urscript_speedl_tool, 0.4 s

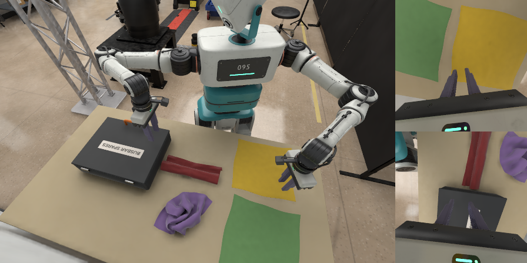R -205 613 462, 0 100 -1, -27 -1 -96, 44. L 338 710 268, 0 100 0, -8 0 100, 25. Base. Camera 780, -2 79 61, 100 2 0

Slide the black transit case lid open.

speedl(in_tool([-0.179, -0.066, -0.005, 0.00, 0.01, 0.02]), a=5) # right
rq_move(181) # right
speedl(in_tool([0.000, 0.000, 0.000, 0.00, 0.00, 0.00]), a=5) # left
rq_move(205) # left
set_base([0.000, 0.000, 0.000])
